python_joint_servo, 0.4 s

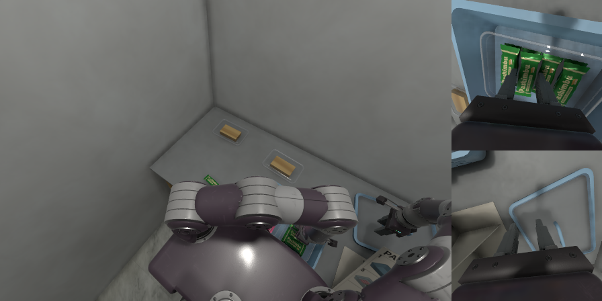R joints 22 59 23 65 -1 33 71, 502 -374 133, 0 -1 -100, 100 -5 0, 38. L joints -57 71 14 87 81 -14 62, 339 -136 45, 29 -1 -96, -96 4 -29, 40. Torso joints 820. Base. Camera 1 39 934, 45 33 -83, 58 -81 0
right.servo_j([0.391, 1.023, 0.398, 1.136, -0.015, 0.579, 1.238])
right.gripper.move(0.038)
left.servo_j([-0.986, 1.242, 0.249, 1.510, 1.407, -0.244, 1.090])
left.gripper.move(0.040)
torso.move(0.820)
base.move(0.000, 0.000, 0.000)

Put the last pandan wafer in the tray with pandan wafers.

right.servo_j([0.391, 1.024, 0.397, 1.135, -0.015, 0.580, 1.238])
left.servo_j([-0.981, 1.248, 0.236, 1.511, 1.417, -0.241, 1.071])
left.gripper.move(0.043)
